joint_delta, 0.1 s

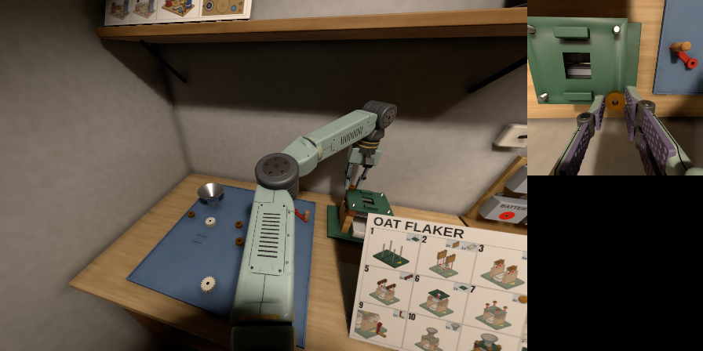R joints -1 105 82 61 80 104 133, 766 -318 171, 0 0 -100, 26 97 0, 26. Torso joints 603. Base. Camera 245 1 551, 83 1 -56, 1 -100 0

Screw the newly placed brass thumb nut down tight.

R499494492502508503728495 B500500500
